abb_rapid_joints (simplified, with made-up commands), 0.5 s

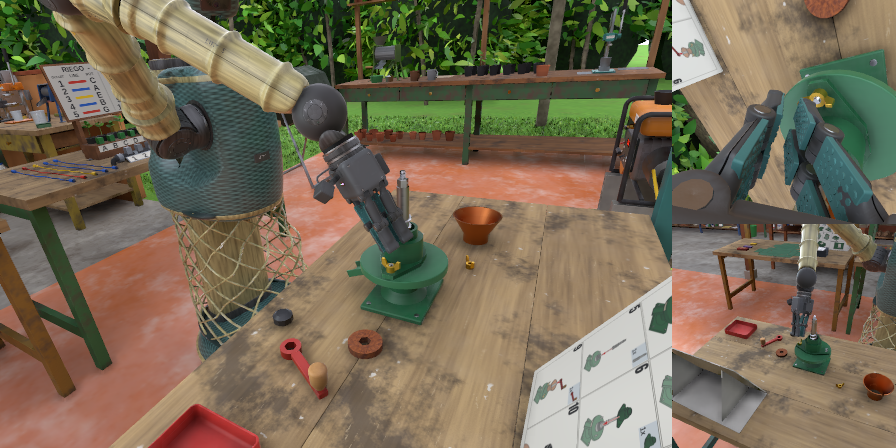R joints 140 30 23 98 -58 -29 -29, 881 -259 165, 47 14 -87, -82 43 -38, 13. Torso joints 505. Base. Camera 1207 -730 453, -63 66 -41, 74 66 -8
MoveAbsJ [139.8,30.1,23.0,98.1,-57.7,-29.2,-28.8], v10, fine, tool0;
g_MoveTo 13.0;
Set_torso [505.1];
Set_base [0.0,0.0,0.0];

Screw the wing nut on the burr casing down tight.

MoveAbsJ [132.7,34.8,35.6,91.4,-59.3,-48.6,-76.0], v150, fine, tool0;
Set_torso [505.9];
Set_base [0.1,0.0,0.0];
